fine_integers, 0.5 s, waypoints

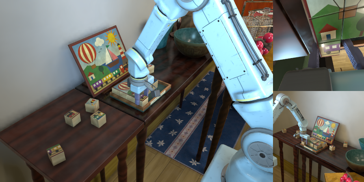R 518 -96 39, 0 0 -100, -2 -100 0, 48. Base. Camera 104 513 595, 47 -68 -57, -82 -58 1
51840,-9614,3895,-31401,287,72,4850,0,0,0

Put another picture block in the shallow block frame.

51995,-9107,8089,-31398,280,71,4850,11,-1,0
